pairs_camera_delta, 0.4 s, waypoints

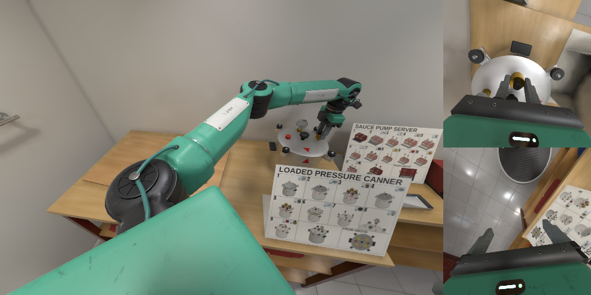R 368 247 184, 0 75 66, -54 -55 63, 110. L 465 -62 693, 0 76 66, -9 65 -75, 31. Base. Head 57 41. Camera 1454, 0 -75 -66

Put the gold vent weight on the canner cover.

L: position x=+1 y=+6 z=+6 grip=+21 | base forward=+0 left=+0 turn_left=+0.0 | head pan=-0.1 tilt=+0.0
